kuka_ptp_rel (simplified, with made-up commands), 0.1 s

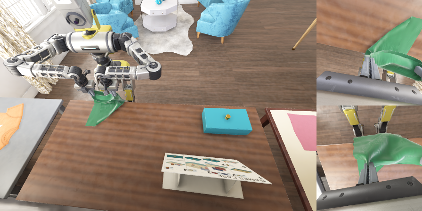R joints 99 20 -103 119 97 -77 -91, 298 -25 951, -8 0 -100, -14 99 1, 4. L joints 81 44 -85 131 88 -94 86, 295 128 951, -8 0 -100, -2 -100 0, 3. Torso joints 427. Base. Camera 879 511 1674, -57 -9 -82, -7 100 -6

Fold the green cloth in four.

R: PTP_REL {A1 -0.07, A2 0.19, A3 -0.42, A4 0.20, A5 -1.56, A6 0.43, A7 0.34}
R: GRIP(0.0)
L: PTP_REL {A1 -0.36, A2 0.15, A3 -0.41, A4 0.03, A5 -1.99, A6 0.58, A7 -0.23}
L: GRIP(5.3)
